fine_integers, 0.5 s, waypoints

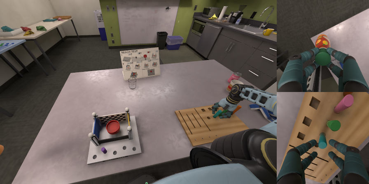R 230 -706 836, 0 0 -100, -97 -25 0, 30, tips 18 -23 131, 19 23 131, -19 23 131, -19 -23 131. L 491 470 1147, 0 0 -100, 74 -67 0, 16, tips 19 16 130, 19 -16 130, -19 -13 130, -19 12 130. Base. Camera 127 -35 1426, 64 -31 -70, -43 -90 0
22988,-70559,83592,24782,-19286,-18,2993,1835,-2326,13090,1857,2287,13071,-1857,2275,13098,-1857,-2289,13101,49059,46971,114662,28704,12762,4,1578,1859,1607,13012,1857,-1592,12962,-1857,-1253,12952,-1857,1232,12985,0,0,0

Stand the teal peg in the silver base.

23006,-70593,83594,24786,-19288,-5,2048,1835,-1826,13090,1857,1887,13071,-1857,1775,13098,-1857,-1789,13101,49028,46917,114855,28697,12758,-8,44,1739,-883,11723,2557,2008,10512,-1057,1547,11252,-1057,-1669,11282,-12,23,-3
